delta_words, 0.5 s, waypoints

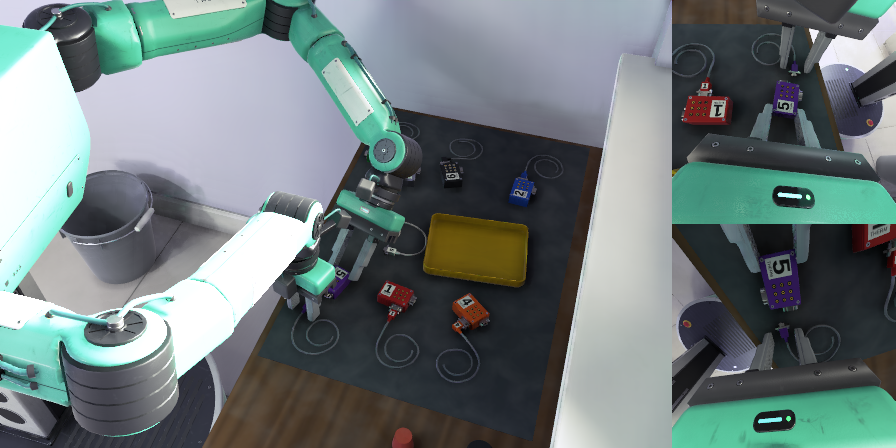R -94 928 665, 0 100 -1, 80 0 -60, 32. L -25 922 739, -43 69 -57, -80 0 60, 34. Camera 941, -3 74 67, 100 4 0

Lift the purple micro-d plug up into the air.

R left 1 up 6 near 1 L left 1 up 2 open 12
